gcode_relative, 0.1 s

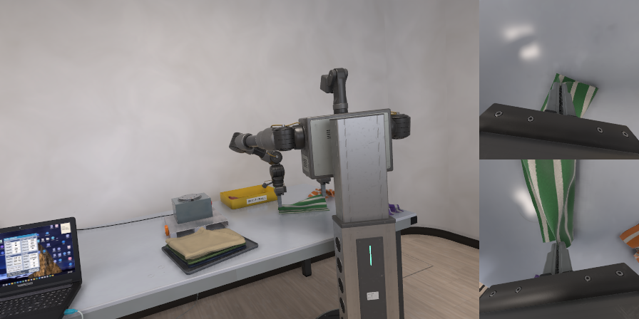R 415 6 88, 0 0 -100, 100 0 0, 2. L 404 274 53, 0 0 -100, 100 0 0, 3. Base. Camera -1228 448 545, 99 2 -12, 1 -99 -11

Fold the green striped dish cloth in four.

T1 G91 G1 X0.0 Y0.0 Z0.0 A0.0 B0.0 C0.0 S0.0
T2 G91 G1 X0.0 Y0.0 Z0.0 A0.0 B0.0 C0.0 S5.5
